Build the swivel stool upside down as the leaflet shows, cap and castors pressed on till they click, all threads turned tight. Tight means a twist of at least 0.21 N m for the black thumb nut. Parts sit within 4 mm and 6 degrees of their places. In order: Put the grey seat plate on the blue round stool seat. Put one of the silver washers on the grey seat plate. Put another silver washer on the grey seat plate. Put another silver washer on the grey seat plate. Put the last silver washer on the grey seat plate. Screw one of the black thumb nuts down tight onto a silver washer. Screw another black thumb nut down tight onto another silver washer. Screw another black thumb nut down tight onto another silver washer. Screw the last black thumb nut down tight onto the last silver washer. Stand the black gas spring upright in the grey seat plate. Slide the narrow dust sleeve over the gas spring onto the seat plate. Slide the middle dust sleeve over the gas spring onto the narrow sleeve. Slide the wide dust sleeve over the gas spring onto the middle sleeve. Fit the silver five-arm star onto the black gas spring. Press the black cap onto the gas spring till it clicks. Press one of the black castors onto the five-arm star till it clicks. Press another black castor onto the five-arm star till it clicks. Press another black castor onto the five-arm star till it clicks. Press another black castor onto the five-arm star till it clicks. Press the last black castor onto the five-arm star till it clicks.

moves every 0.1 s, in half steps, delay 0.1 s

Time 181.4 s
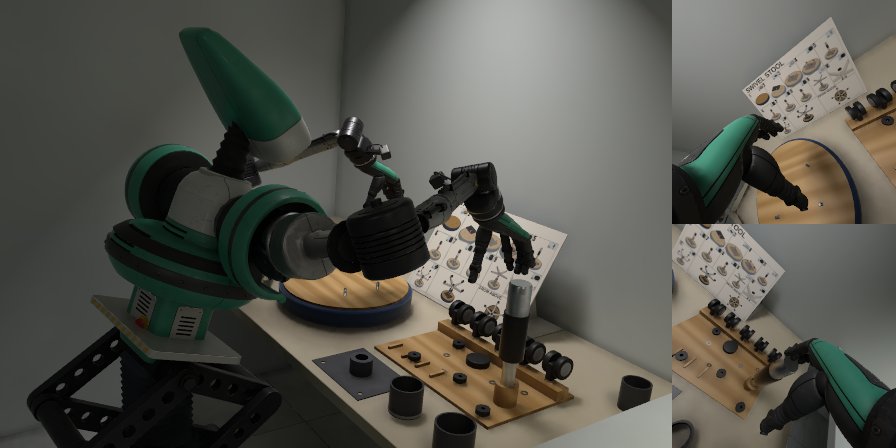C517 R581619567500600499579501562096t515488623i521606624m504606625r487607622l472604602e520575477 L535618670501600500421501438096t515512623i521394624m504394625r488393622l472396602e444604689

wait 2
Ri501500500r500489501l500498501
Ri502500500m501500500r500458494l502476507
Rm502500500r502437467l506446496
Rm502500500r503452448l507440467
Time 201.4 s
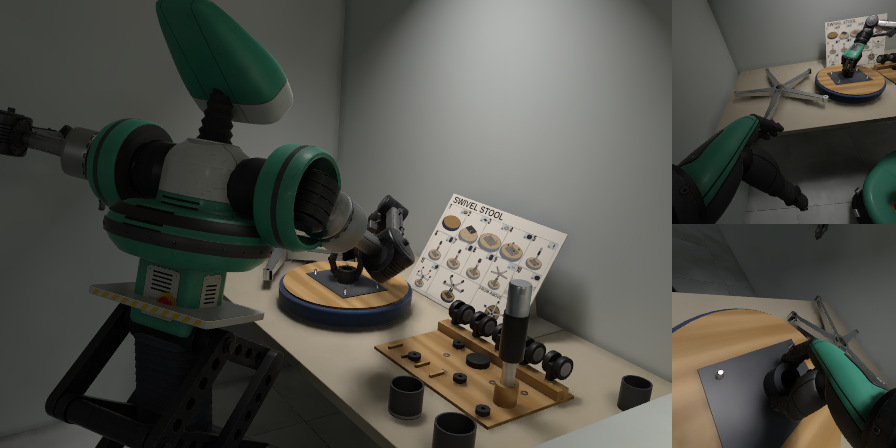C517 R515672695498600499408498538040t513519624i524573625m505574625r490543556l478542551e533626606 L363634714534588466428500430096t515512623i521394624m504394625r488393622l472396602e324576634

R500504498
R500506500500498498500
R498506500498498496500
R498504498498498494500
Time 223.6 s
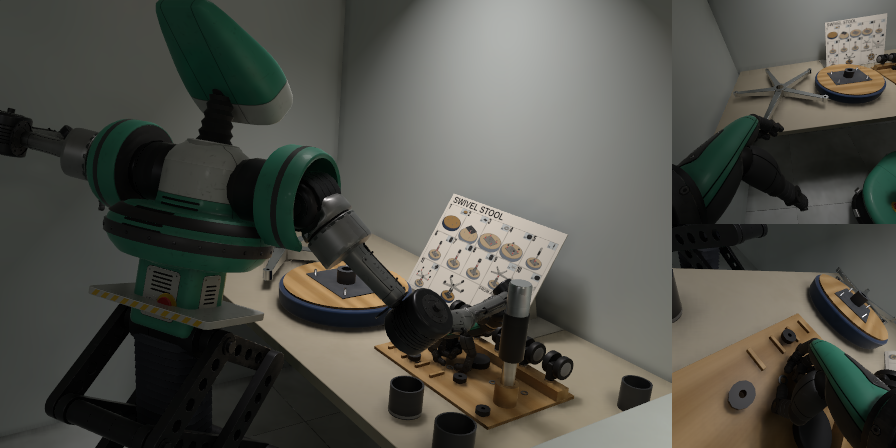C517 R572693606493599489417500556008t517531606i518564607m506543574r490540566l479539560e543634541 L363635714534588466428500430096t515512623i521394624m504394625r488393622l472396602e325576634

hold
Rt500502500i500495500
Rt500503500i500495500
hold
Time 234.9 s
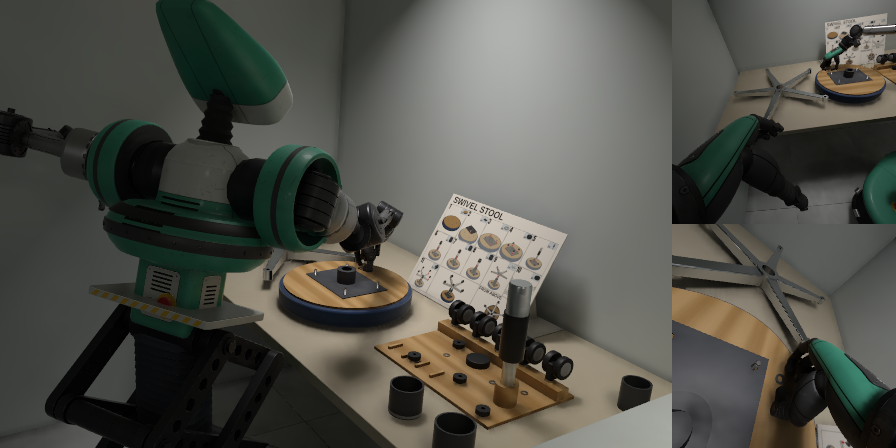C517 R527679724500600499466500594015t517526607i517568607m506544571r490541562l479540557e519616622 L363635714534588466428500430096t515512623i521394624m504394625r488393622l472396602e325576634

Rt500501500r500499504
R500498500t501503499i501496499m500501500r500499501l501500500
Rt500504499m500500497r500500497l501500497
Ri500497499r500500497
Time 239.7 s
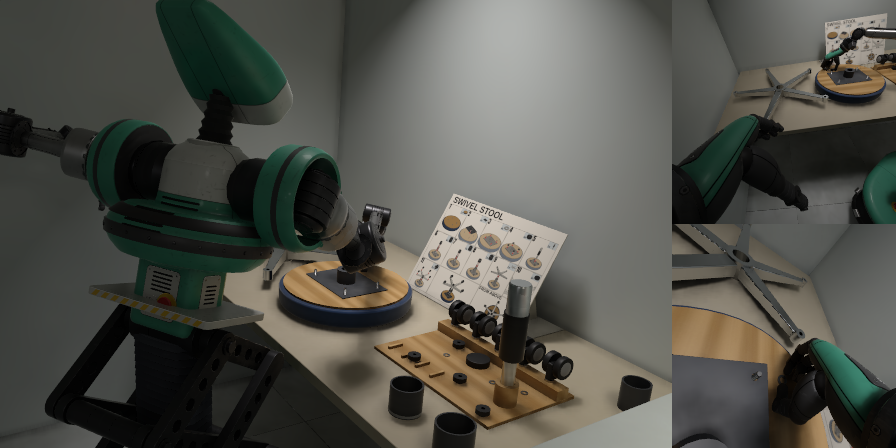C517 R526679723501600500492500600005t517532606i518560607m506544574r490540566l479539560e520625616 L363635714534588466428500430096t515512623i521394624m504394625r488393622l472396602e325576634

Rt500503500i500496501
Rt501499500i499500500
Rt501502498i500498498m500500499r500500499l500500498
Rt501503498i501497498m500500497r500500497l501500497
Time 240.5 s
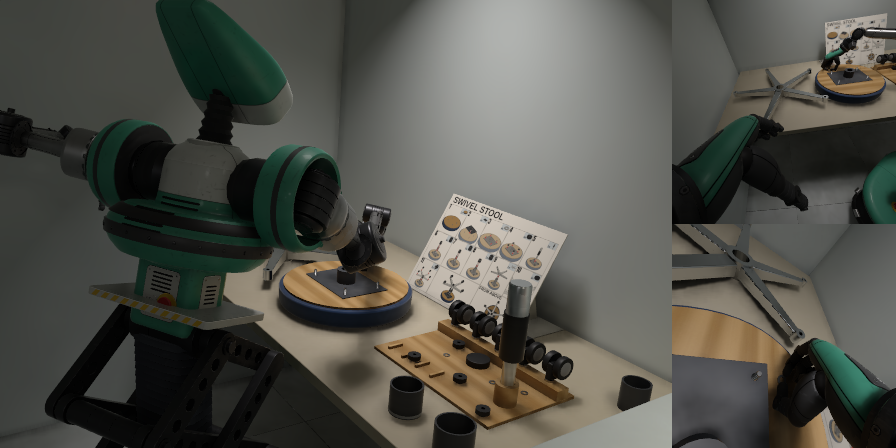C517 R527679723501600500492500600003t518533606i519558607m507544571r490540563l479540556e520626616 L363634714534588466428500430096t515512623i521394624m504394625r488393622l472396602e325576634

Rm500500497r500500497l500500498
R500494500
R498486498m500500497r500501498l500501498
R494476496
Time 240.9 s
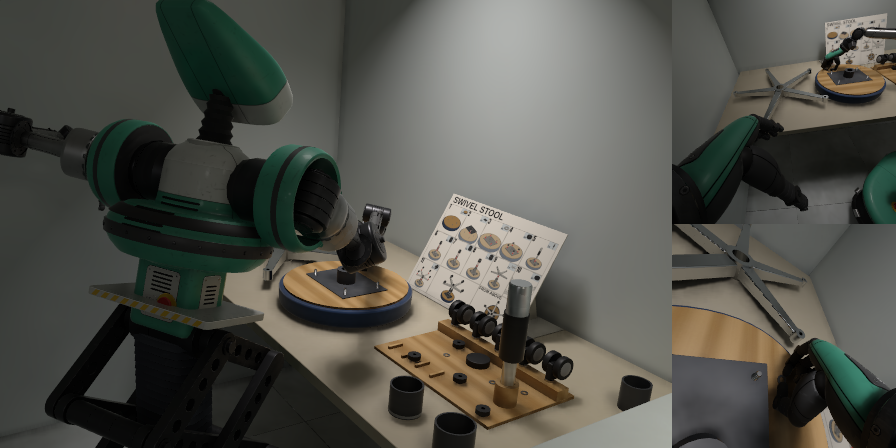C517 R526679723501600499492501600003t518533606i519559608m507544567r490540559l479540554e520626616 L363635714534588466428500430096t515512623i521394624m504394625r488393622l472396602e325576634

R490470493500498500500
R479466485i500495498m500501499r499501499
R465462478
R463470476500498502500
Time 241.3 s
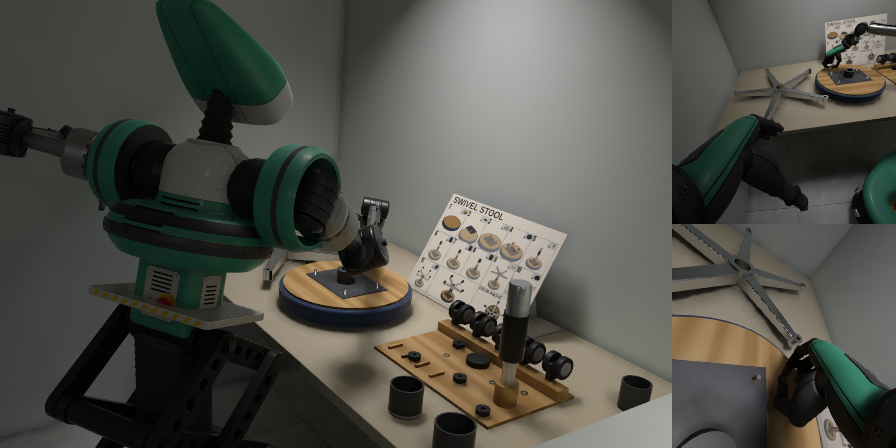C517 R524673722501600500492500600003t518534606i518559608m507544564r490541558l479541552e521628614 L363634714534588466428500430096t515512623i521394624m504394625r488393622l472396602e325576634

R475488481
R488502491
R494502498t500501499i501496498m500500501
R498500500i501497498m500499502r500500501l500500501
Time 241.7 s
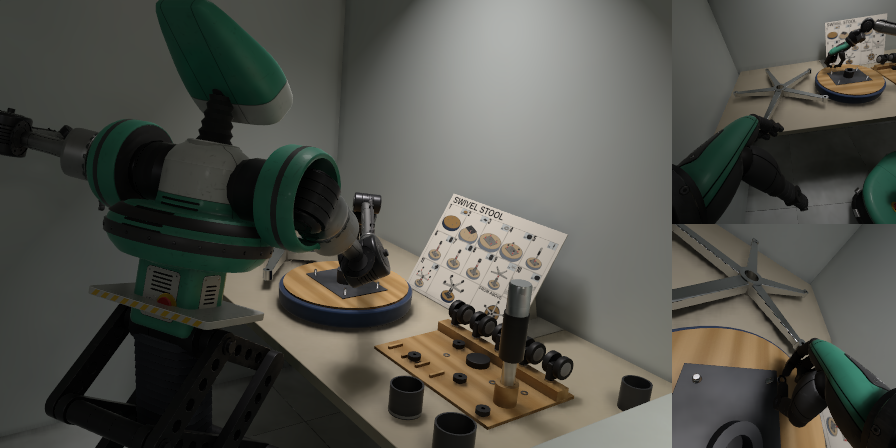C517 R519670718500600500491500600003t517533606i518559608m507545564r490542557l478541552e522631610 L363634714534588466428500430096t515512623i521394624m504394625r488393622l472396602e325576634

Rm500499503r500500502
Rl501499502
Rr500500502
hold
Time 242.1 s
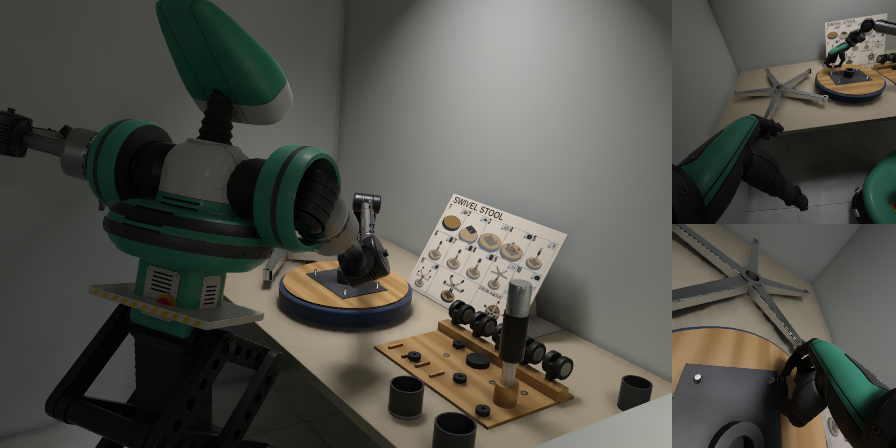C517 R518670718500600500491500600003t518533606i519558608m507544567r490542559l479540554e522631610 L363635714534588466428500430096t515512623i521394624m504394625r488393622l472396602e325576634

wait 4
R494506500
R490514501
R490518501
R494516498
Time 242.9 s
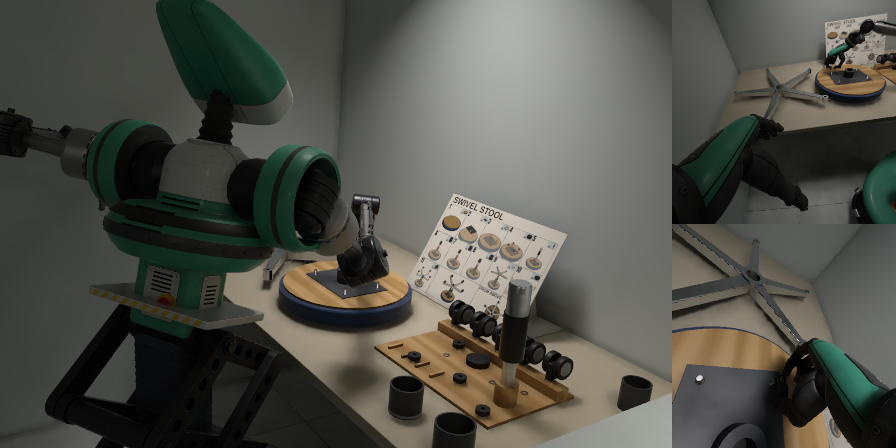C517 R517671718500600500491500600003t518533606i519558608m507544567r490541560l479540555e521632610 L363635714534588466428500430096t515512623i521394624m504394625r488393622l472396602e325576634

R498510498
hold
hold
hold
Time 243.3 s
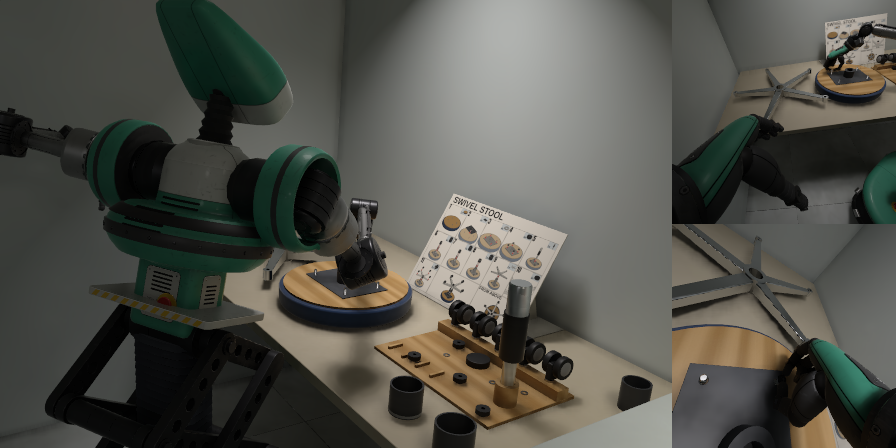C517 R517674718500600500491500600003t518533606i519558608m507544567r490541560l479540555e520633610 L363635714534588466428500430096t515512623i521394624m504394625r488393622l472396602e325576634

R500502500
R500506500
R500510500
R500512500
R500512500
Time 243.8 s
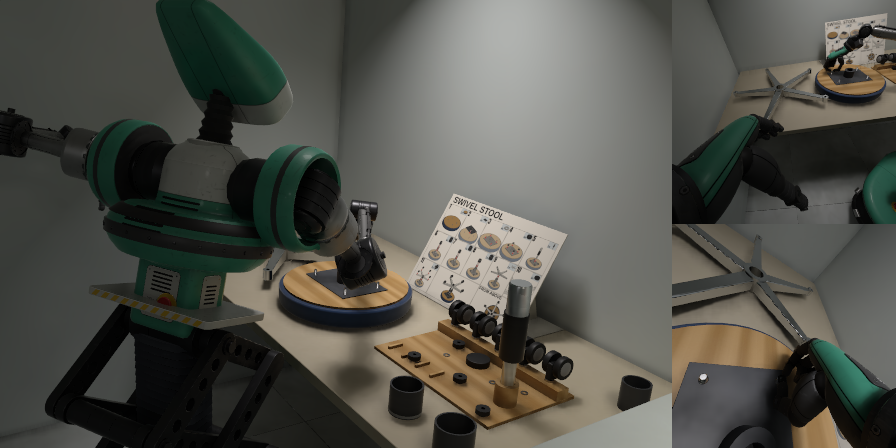C517 R517675718500600500491500600003t518533606i519558608m507544567r490541560l479540555e520633610 L363635714534588466428500430096t515512623i521394624m504394625r488393622l472396602e325576634

R500510500
R500510500
R500512500
hold
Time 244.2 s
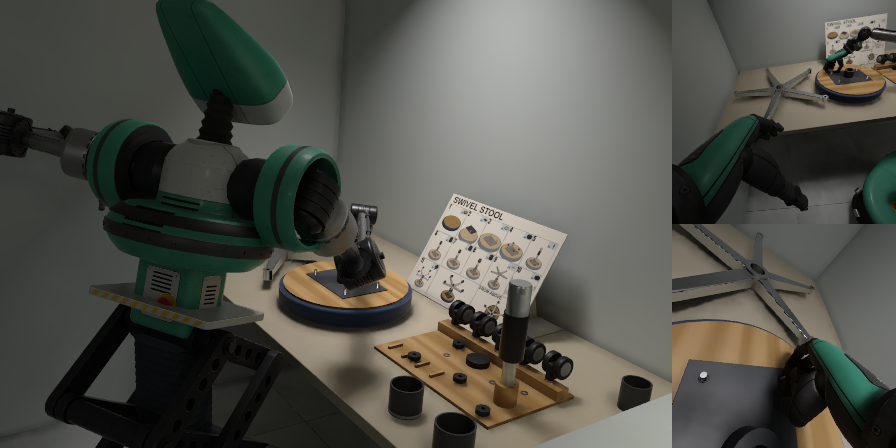C517 R517678718500600500491500600003t518533606i519558608m507544567r490541560l479540555e520633610 L363635714534588466428500430096t515512623i521394624m504394625r488393622l472396602e325576634

hold
Rt499501500m500500501
Ri500499500
Rt500499500i500501500m500500499
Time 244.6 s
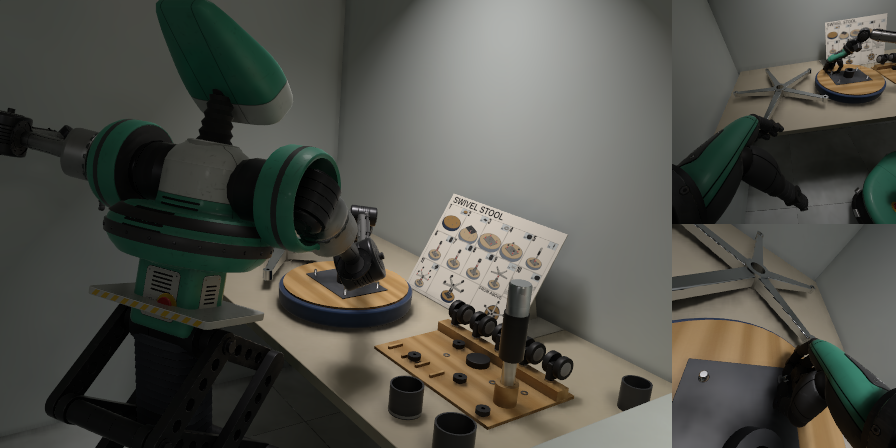C517 R516678718500600500491500600003t517533607i519558608m507544568r490541560l479540555e519633610 L363635714534588466428500430096t515512623i521394624m504394625r488393622l472396602e325576634

Rm500500499
Rt501498500i500502500
Rt501497500i500503500
Rt500495501i499505500
Rt499494500i498508500m500500503r500500502l500500502
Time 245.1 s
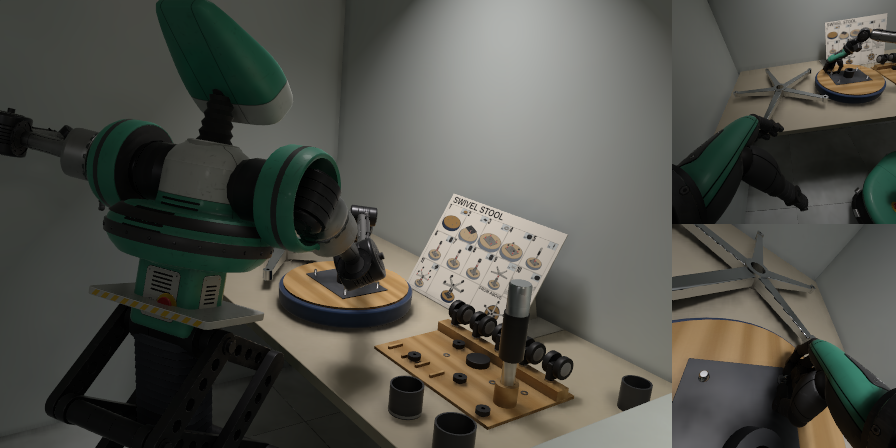C517 R517678718500600500491500600006t518531606i519560607m507544567r490541560l479540555e519633610 L363635714534588466428500430096t515512623i521394624m504394625r488393622l472396602e325576634

Rt499495500m500500505r500498503l500499504
Rt499496500i499503500m500500505r500498503
Rt500498500m500500504r500499503
Rr500501503l500500502
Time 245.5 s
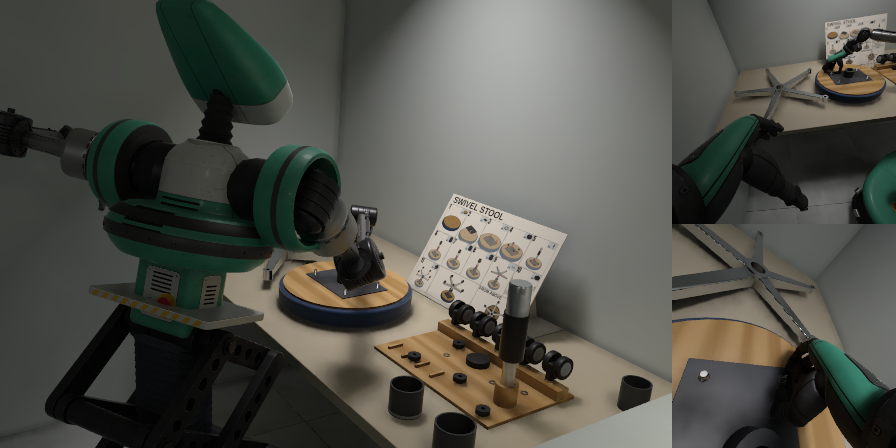C517 R517678718500600500491500600016t517525606i517567607m507544572r490540563l479539558e519633610 L363635714534588466428500430096t515512623i521394624m504394625r488393622l472396602e325576634

Rt500503500i500498500r500501501l501500500
R502488498t500505499i500497499m500500497r500500497l501500498
R502472498r500500497
R510450493500498500500t500500501i500501501m500500502r500500502l500500501
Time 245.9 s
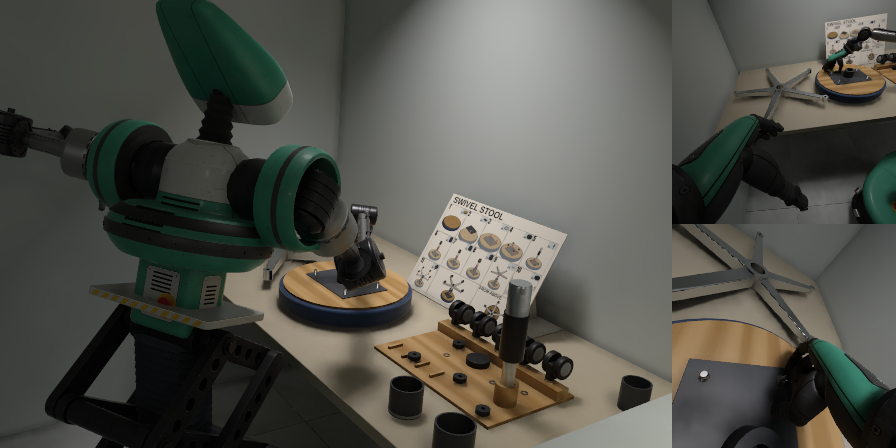C517 R517677718500600500491500600012t517528606i518565607m507544572r490540564l479539558e520633610 L363635714534588466428500430096t515512623i521394624m504394625r488393622l472396602e325576634

R519432487500494500500t500498501r500500502
R533414476500488500500r500500502e551476487
R546402466500484500500i500501500e563468483
R557408445500482500500e562476469
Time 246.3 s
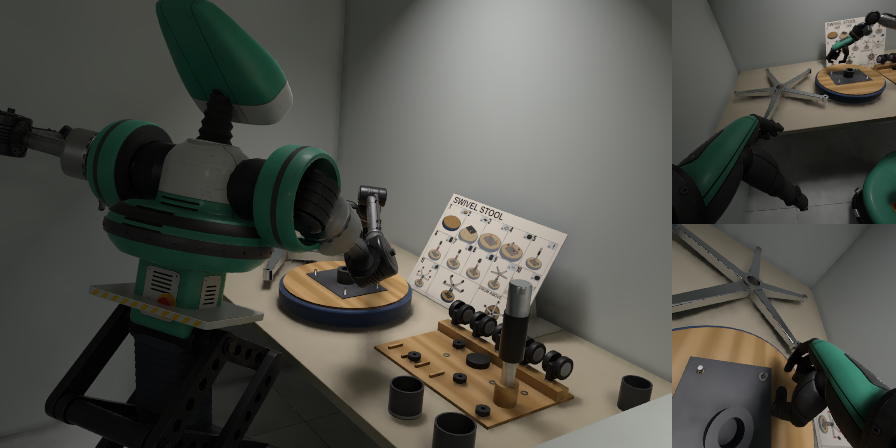C517 R522662715500600500485500599013t517527606i518567608m507543575r490540566l479539559e525631609 L363635714534588466428500430096t515512623i521394624m504394625r488393622l472396602e325576634

R562426423500480500500
R563450403498482500500
R565470393498486500500
R562486389498488500500
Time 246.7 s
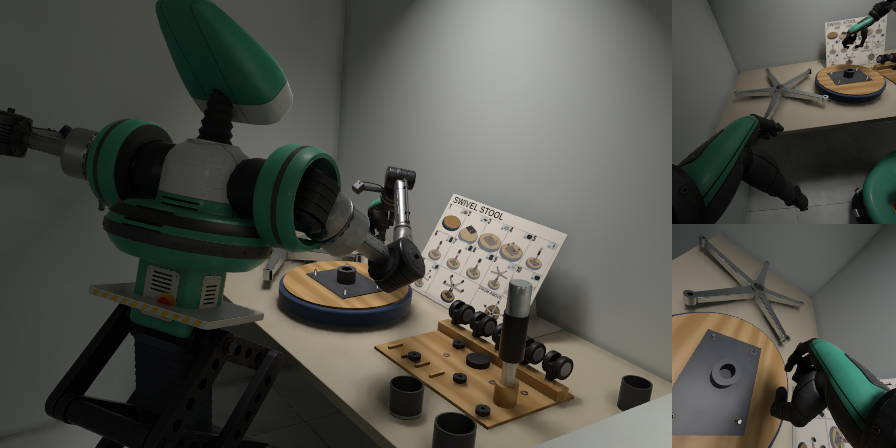C517 R535648698501600501473500596014t517527606i517567608m507544575r490540566l479539559e538628599 L363635714534588466428500430096t515512623i521394624m504394625r488393622l472396602e325576634

R560496387498488502500
R558504385498488502500
R558510385498488500500
R556518387498488500500
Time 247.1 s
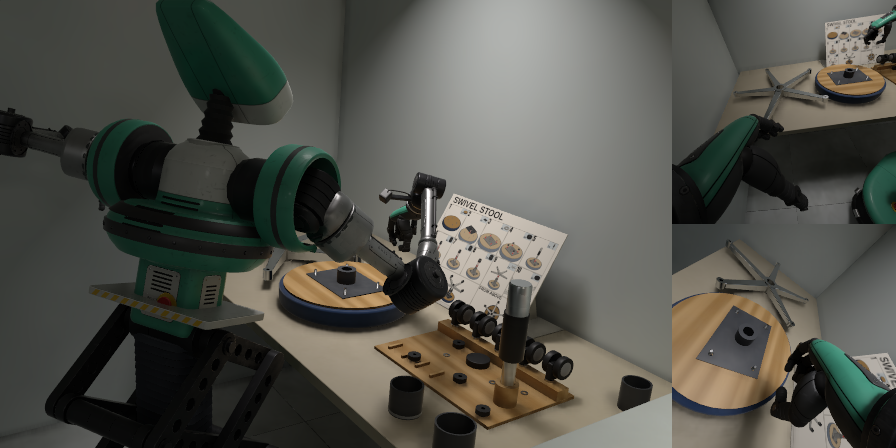C517 R548647674500600501466500594014t517527606i517567608m507544575r490540566l479539559e547631579 L363635714534588466428500430096t515512623i521394624m504394625r488393622l472396602e325576634

R556528389498488500500
R555540391498488500500
R553548393498490500500
R549560399
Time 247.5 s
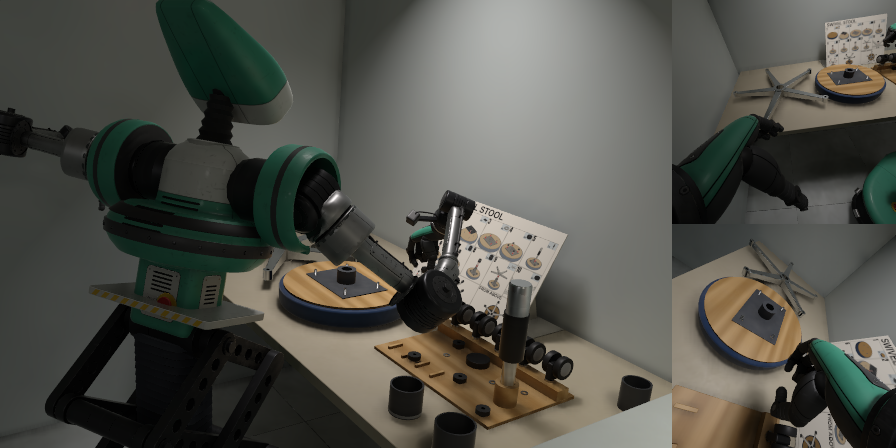C517 R560654651501600501458500591014t517527606i517567608m507544575r490540566l479539559e550630557 L363635714534588466428500430096t515512623i521394624m504394625r488393622l472396602e325576634

R545572406
R544584414
R540590418
R536586426500500500500
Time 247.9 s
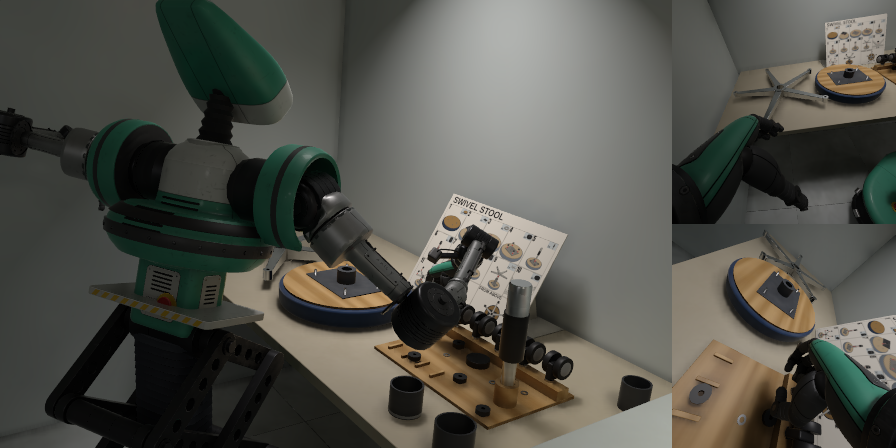C517 R569670632500600500457500590014t517527606i517567608m507544575r490540566l479539559e546630539 L363634714534588466428500430096t515512623i521394624m504394625r488393622l472396602e325576634

R531578434
R522560455
R511544475
R506524492
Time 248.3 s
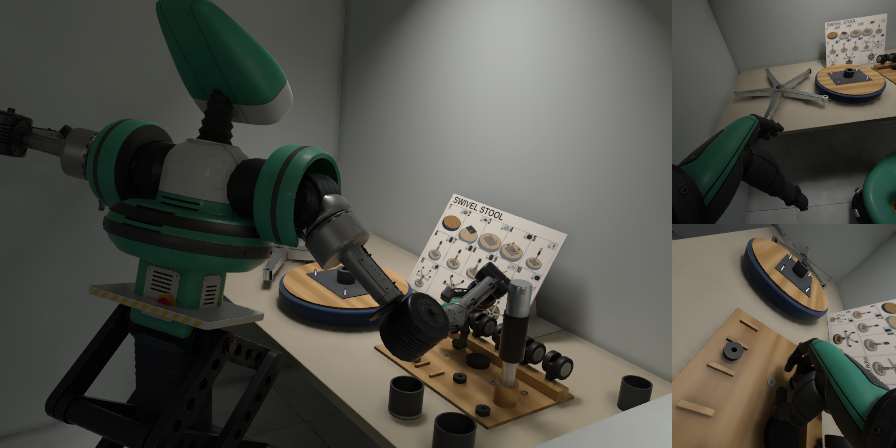C517 R575685620500600501457499590014t517527606i517567608m507544575r490540566l479539559e540632532 L363634714534588466428500430096t515512623i521394624m504394625r488393622l472396602e325576634

hold
R500500500
hold
hold
R494512506
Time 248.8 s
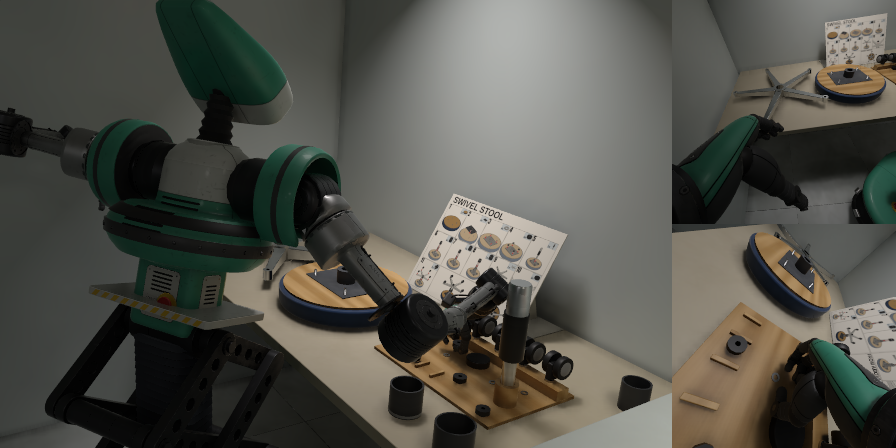C517 R575687619500600500457500590014t517527606i517567608m507544575r490540566l479539559e540633532 L363634714534588466428500430096t515512623i521394624m504394625r488393622l472396602e325576634

R491524512
R491530510498500500500
R496524506
R500514502
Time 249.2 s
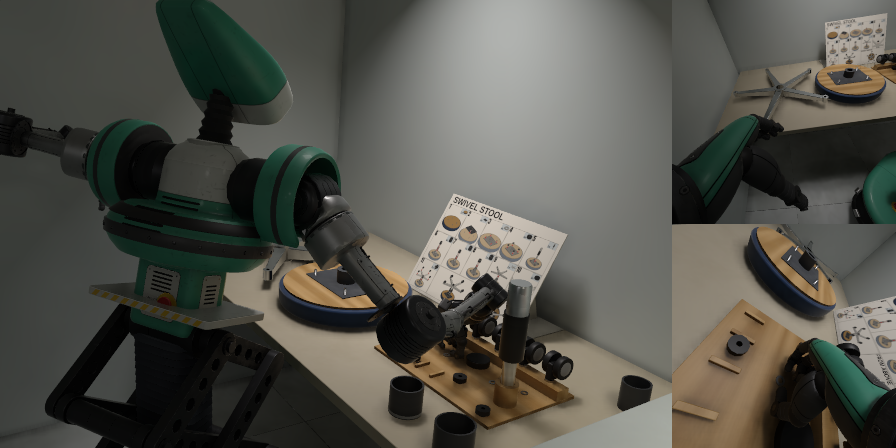C517 R573692621500600499457501590014t517527606i517567608m507544575r490540566l479539559e539634534 L363635714534588466428500430096t515512623i521394624m504394625r488393622l472396602e325576634

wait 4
R500502500
hold
R500504498
Ri499500501
hold
hold
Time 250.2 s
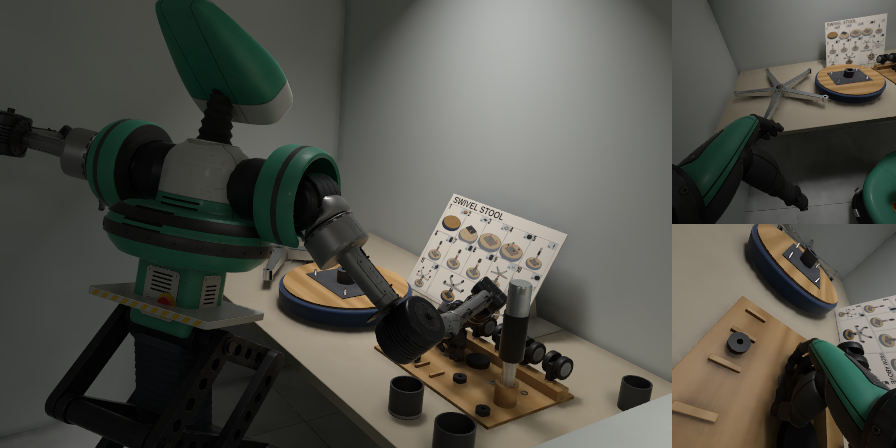C517 R573693622500600500457500590014t517527606i517567607m507544575r490540566l479539559e539635535 L363635714534588466428500430096t515512623i521394624m504394625r488393622l472396602e325576634

Rt501505500i501496501
R500502500
Ri500495500
Rt500502500i500495500
R500502498i500495500
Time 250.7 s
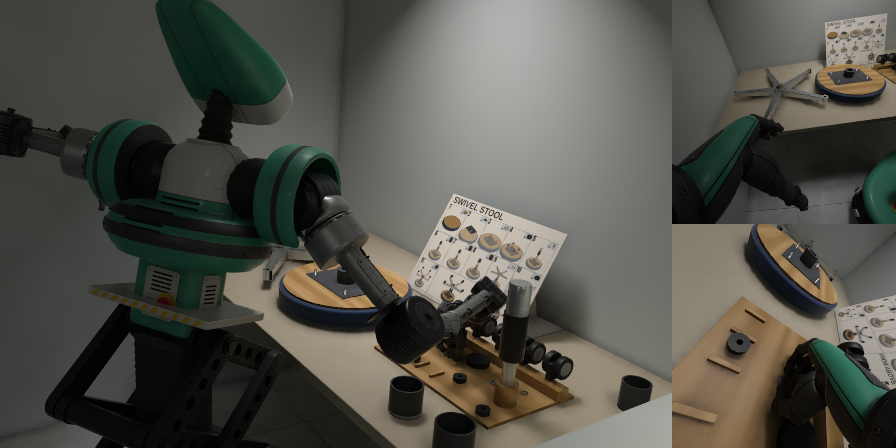C517 R573693622500600500457500590007t518531606i518562607m507544575r490540566l479539559e539635535 L363635714534588466428500430096t515512623i521394624m504394625r488393622l472396602e325576634

Rt500502500i501496501
Rt500503500i501496501
Rt500504500i501495500
R500504498t500500499i500499499m500500499
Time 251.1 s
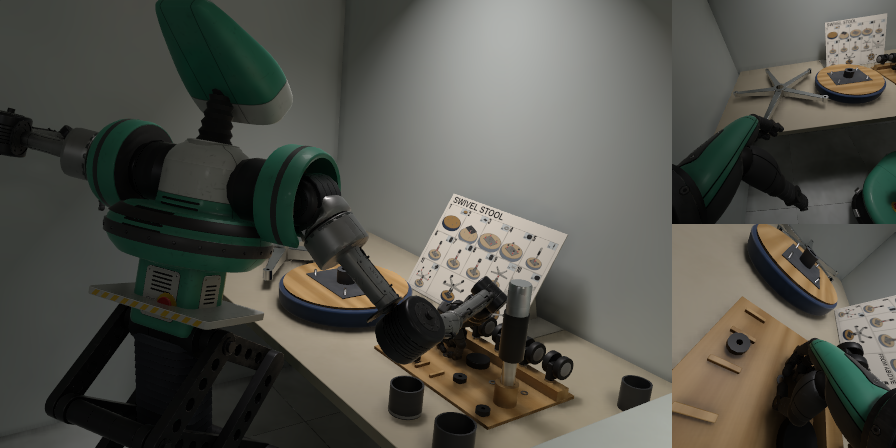C517 R573693622500600500457500590003t518533607i519558608m507544575r490540566l479539559e539635535 L363635714534588466428500430096t515512623i521394624m504394625r488393622l472396602e325576634

Rt500503497i500497497m500500497r500501498l500501498
R500504498r500500497l501500497
Rt500504498i500496499m500500497r500500497l501500497
Rm500500497r500500497l501500498
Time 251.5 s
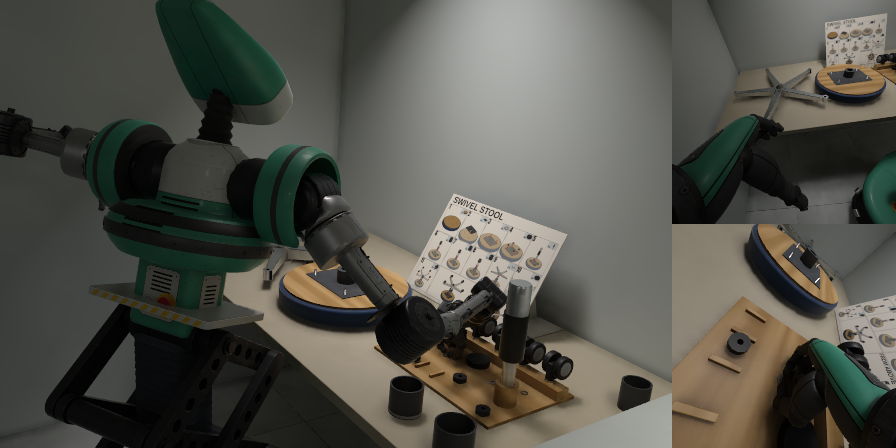C517 R573693621500600500457500590003t518533606i518558607m507544572r490540563l479539557e539635534 L363635714534588466428500430096t515512623i521394624m504394625r488393622l472396602e325576634

Rm500500497r500500497l500500498
Rm500500497r500500497l500500498
R500494500
R498486500m500500497r500501498l500501498
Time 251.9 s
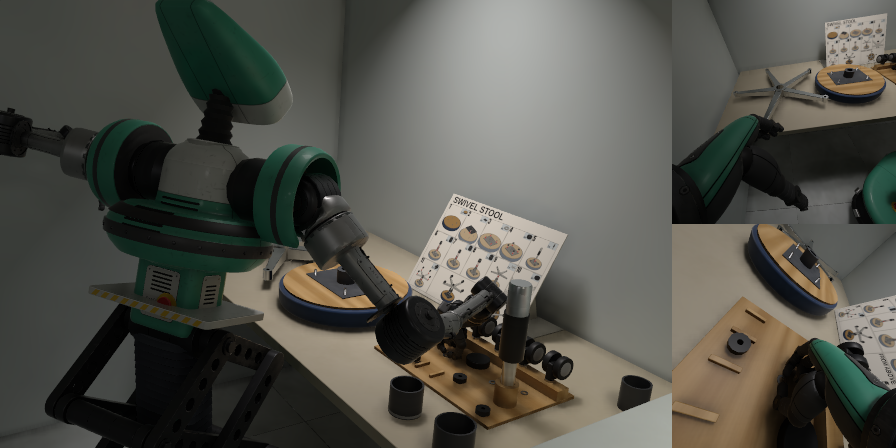C517 R573693621500600500457500590003t518533606i518558608m507544568r490540560l479539554e539635534 L363635714534588466428500430096t515512623i521394624m504394625r488393622l472396602e325576634

R494474504
R489464513t501502499i501496498m500501498l500501499
R477452525i501497498m500501500r499501500
R462438542t500502499m500500501r500501501l500500501
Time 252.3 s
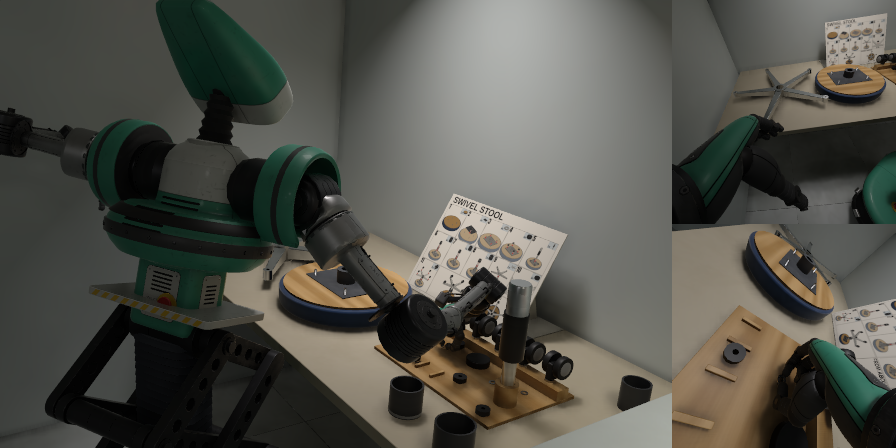C517 R572687623500600499457501590003t518533607i518558608m507544565r490541558l479540553e540634534 L363634714534588466428500430096t515512623i521394624m504394625r488393622l472396602e325576634

R449426557m500499502
R439418565r500500501l500500502
R432422572
R426434580500498502500
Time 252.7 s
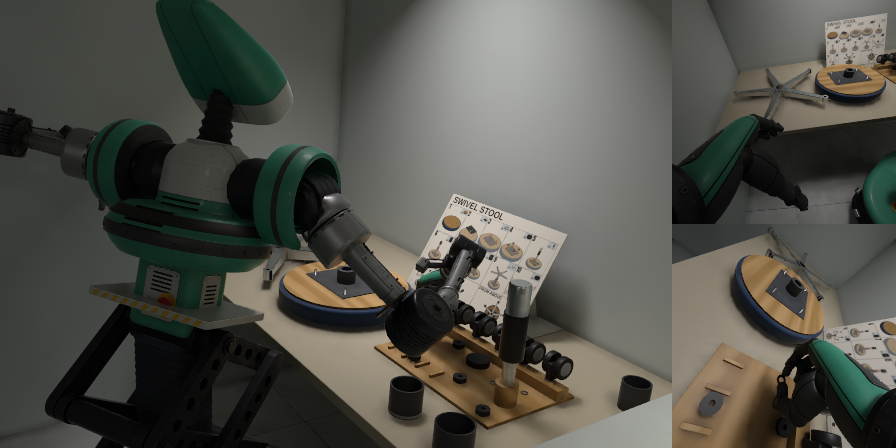C517 R561671635501600499457501590003t518533607i519558608m507544567r490542560l478540554e543632537 L363634714534588466428500430096t515512623i521394624m504394625r488393622l472396602e325576634

R422450586
R418464590e500524582
R415478592
R413488597
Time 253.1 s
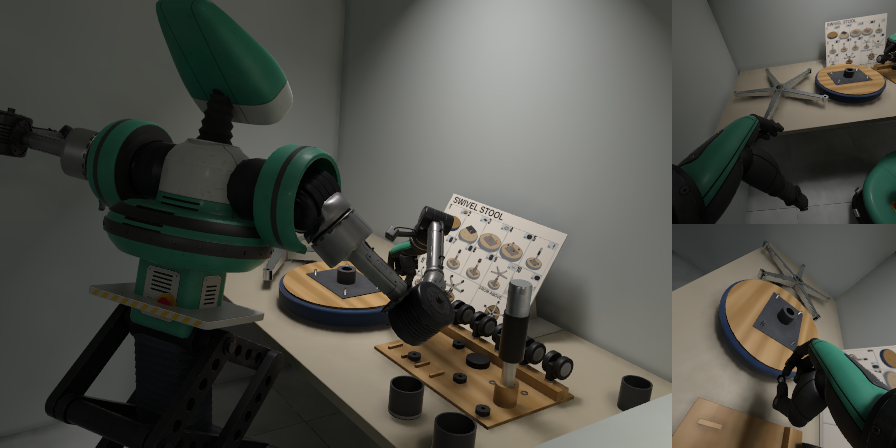C517 R544661654500600499456501590003t518533607i519558608m507543567r490542560l478541555e546634552 L363635714534588466428500430096t515512623i521394624m504394625r488393622l472396602e325576634

R415496596i500496498l501500499
R415502596t500503498m500501499r500500499
R415506596502502502500t500504498i501495498l500500498
R415508596m500501498r500501498
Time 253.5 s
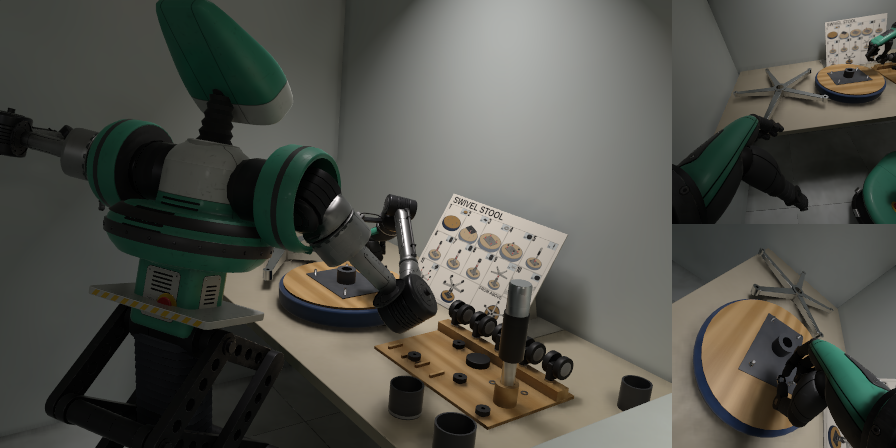C517 R525661674500600499456501590003t518533607i518558608m507544567r490541559l479541554e541639572 L363634714534588466428500430096t515512623i521394624m504394625r488393622l472396602e325576634

R415514594
R415520594
R418526590
R426526580e455486568
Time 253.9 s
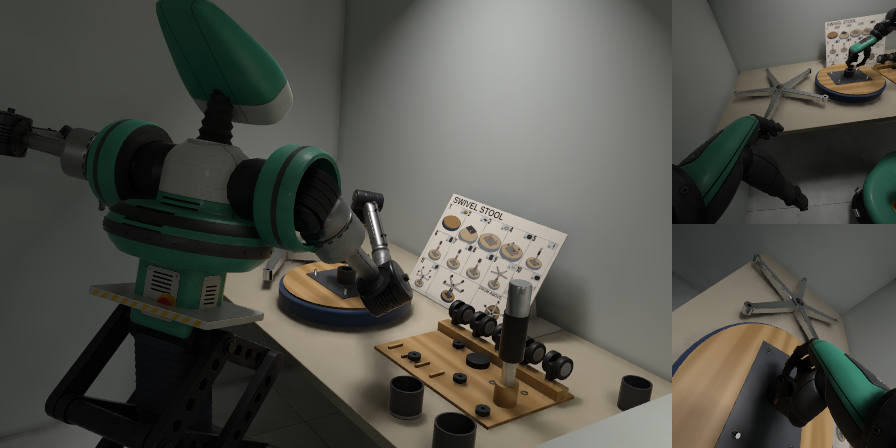C517 R507663694500600499456501590003t518533607i519558608m507545565r490542558l478541553e532639592 L363635714534588466428500430096t515512623i521394624m504394625r488393622l472396602e325576634

R445528561e472482549
R470528536e485490525
R489524515
R498514504
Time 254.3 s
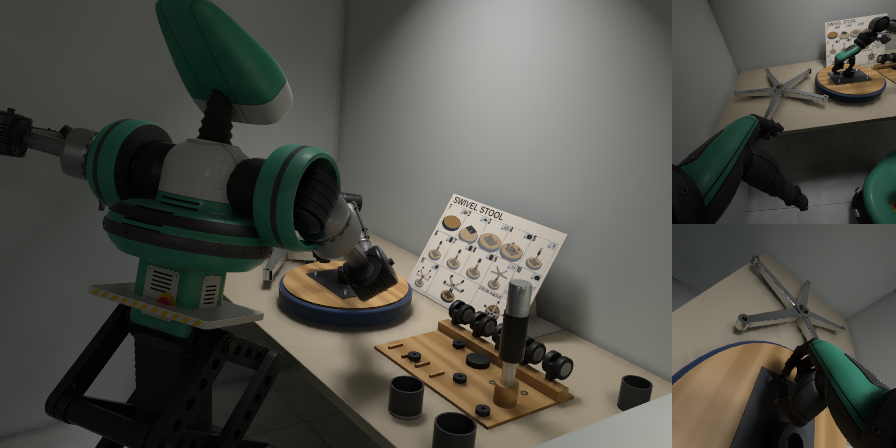C517 R497669705501600499456501590003t518533607i519558608m507545565r490542558l478541553e525636603 L363635714534588466428500430096t515512623i521394624m504394625r488393622l472396602e325576634

R500506500
hold
hold
hold
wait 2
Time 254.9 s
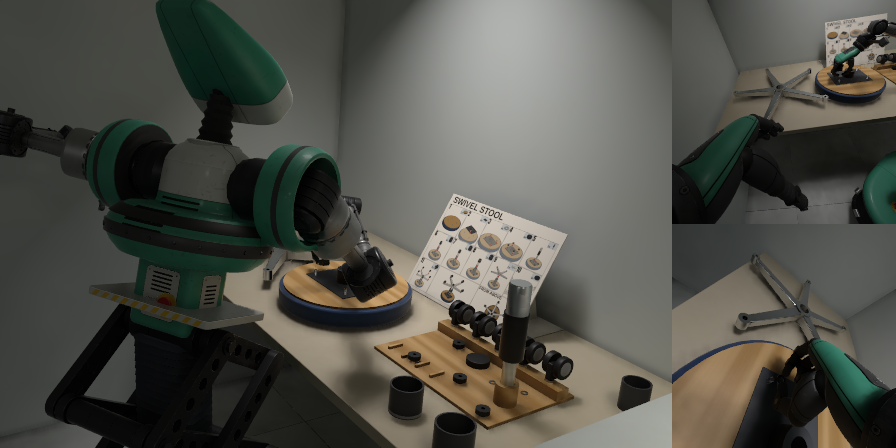C517 R497670705500600500456500590003t518533607i519558608m507545565r490542558l478541553e524636603 L363635714534588466428500430096t515512623i521394624m504394625r488393622l472396602e325576634

hold
R494506498
R490514499
R492516498
R496514498
R498510498
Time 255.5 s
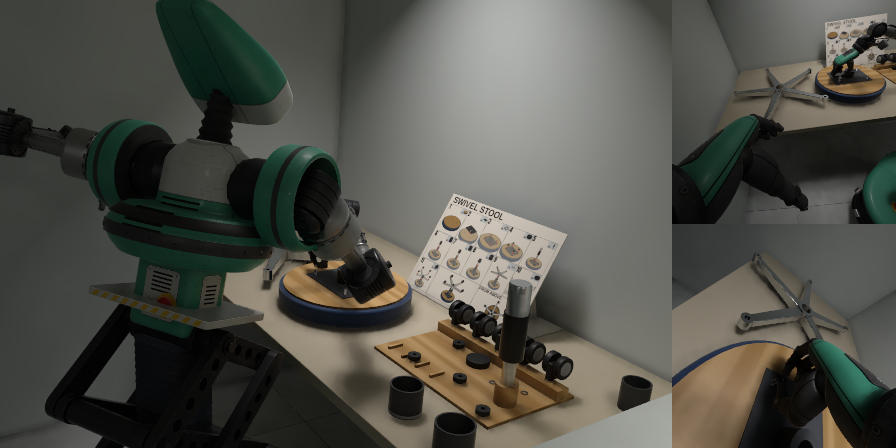C517 R495672705500600500456500590003t518533607i519558608m507545565r490542558l478541553e524637603 L363635714534588466428500430096t515512623i521394624m504394625r488393622l472396602e325576634

hold
hold
hold
R500502500
R500506500
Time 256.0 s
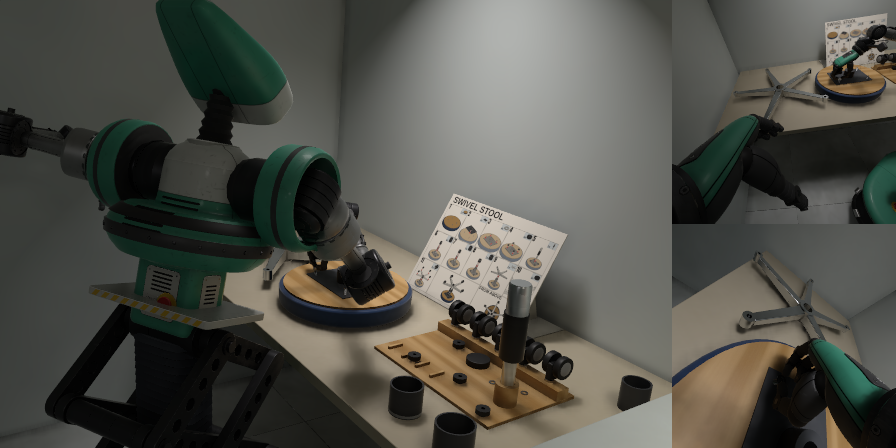C517 R495673705500600500456500590003t518533607i519558608m507545565r490542558l478541553e523637603 L363635714534588466428500430096t515512623i521394624m504394625r488393622l472396602e325576634

R500510500
R500512500
R500512500
R500512500
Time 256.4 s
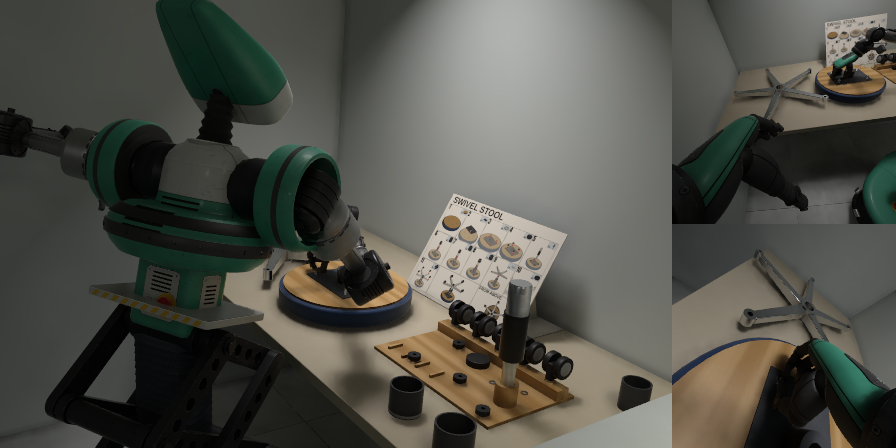C517 R495676705500600500456500590003t518533607i519558608m507545565r490542558l478541553e523638602 L363635714534588466428500430096t515512623i521394624m504394625r488393622l472396602e325576634

R502510500
R502510500
R502508500
hold
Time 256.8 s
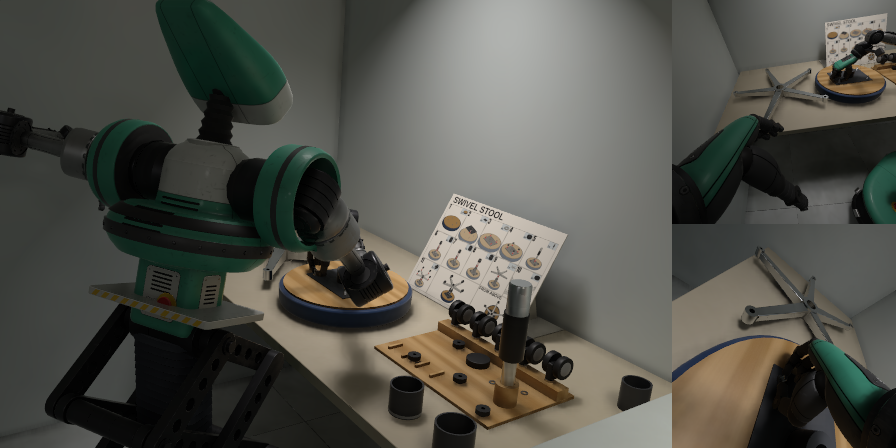C517 R495678705500600500456500590003t518533607i519558608m507545565r490542558l478541553e523638602 L363635714534588466428500430096t515512623i521394624m504394625r488393622l472396602e325576634

hold
Rt500502499i500497498
Rt499500500i500499500
Rt500499500i500501500
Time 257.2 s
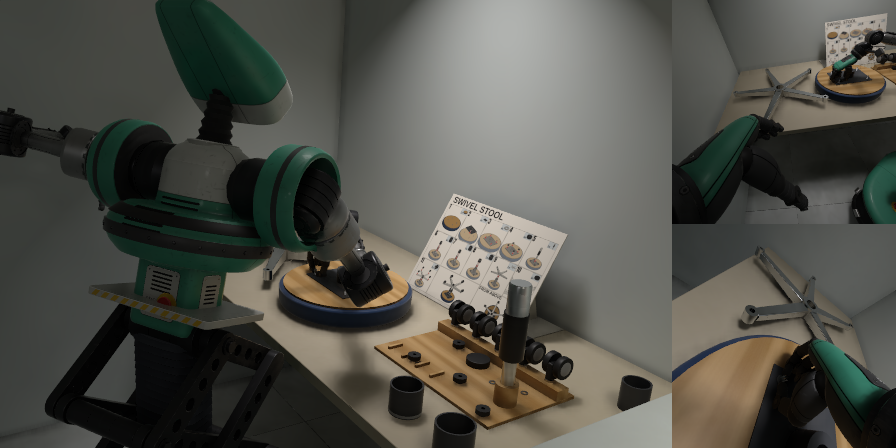C517 R495678705500600500456500590003t518533607i518558608m507545565r490542558l478541553e522638602 L363635714534588466428500430096t515512623i521394624m504394625r488393622l472396602e325576634

Rt500498500i500502500
Rt500497500i500503500
Rt500496501i499504501
Rt500491502i499511501m500499503r500499502l500500502
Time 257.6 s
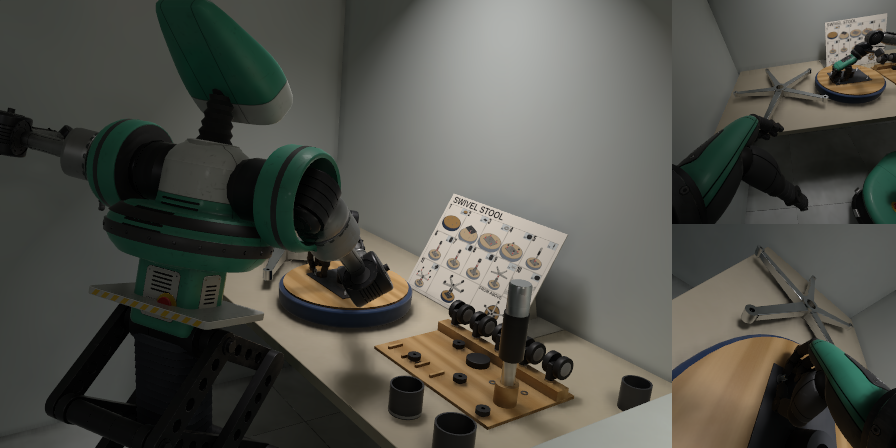C517 R495678705500600500456500590006t518531606i519559607m507545565r490542558l478541553e523638602 L363635714534588466428500430096t515512623i521394624m504394625r488393622l472396602e325576634

Rt499491502i498511500m500499505r500499505
Rt499493500i498509499m499500506r500499504l501498503
Rt499496499m499500505r500500503l501498503
Ri500498500m500500504r500500502l501499503
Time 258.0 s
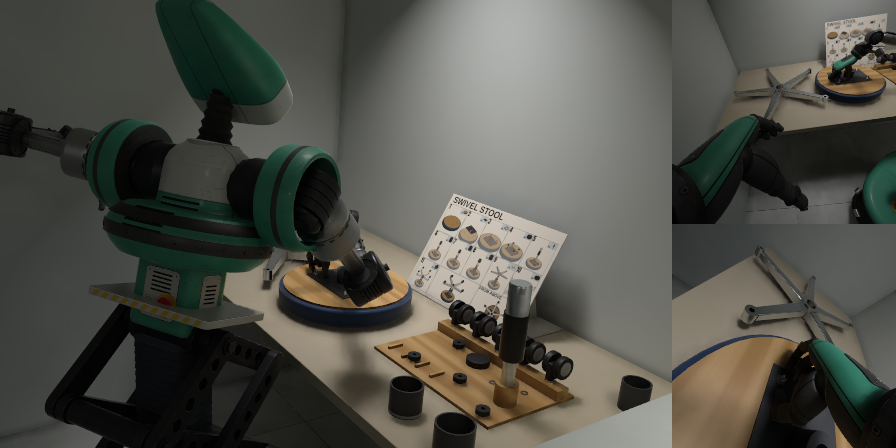C517 R495678705500600500456500590020t517523607i517571607m506544571r490541562l478539556e523638602 L363635714534588466428500430096t515512623i521394624m504394625r488393622l472396602e325576634

Rr500500502
R498490498i500497501r500500502l500500502
R500476498t501504500i500501500r500499502l500500502
R500454500t500502500i500498499
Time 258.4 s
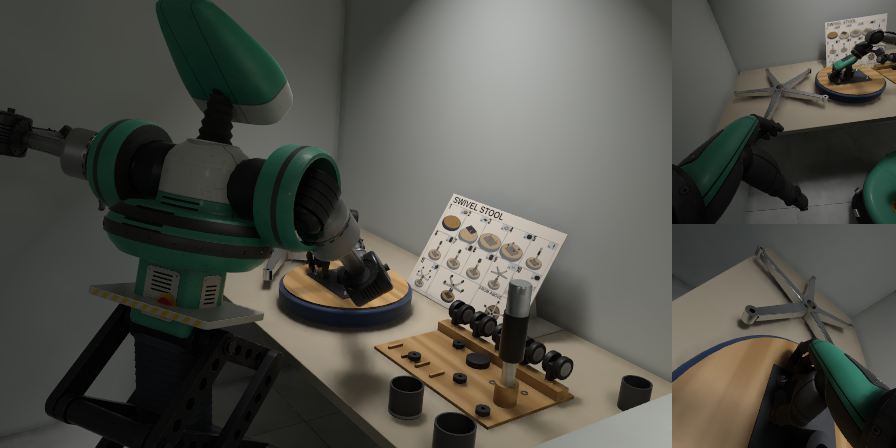C517 R495677705500600500456500590020t517521606i517569608m506544574r490541565l479539559e523638602 L363635714534588466428500430096t515512623i521394624m504394625r488393622l472396602e325576634

R500436500t500504499i500496498m500500497r500500498l500501498
R498434500t500502500i500498500m500500501r500500501l500501500e525472513
R498448500i500499500m500500501r500500501e527470513
R500468500i500501501
